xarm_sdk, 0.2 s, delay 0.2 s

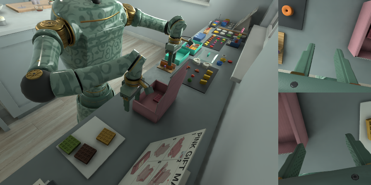R 474 -171 907, 1 2 -100, 6 -100 -2, 72. L 468 220 941, 10 -1 -100, 0 -100 1, 35. Base. Camera 732 -547 1389, -38 63 -67, 81 58 8
right.set_servo_cartesian([474.0, -171.3, 907.2, -178.9, -0.9, 3.6])
right.set_gripper_position(556)
left.set_servo_cartesian([468.3, 220.4, 941.3, 179.4, -5.6, 0.0])
left.set_gripper_position(274)
base.move(0.0, 0.0, 0.0)

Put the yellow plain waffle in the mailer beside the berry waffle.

right.set_servo_cartesian([445.7, -271.5, 897.7, -179.0, -0.7, 6.8])
left.set_servo_cartesian([468.3, 220.3, 941.4, 179.5, -5.6, 0.0])
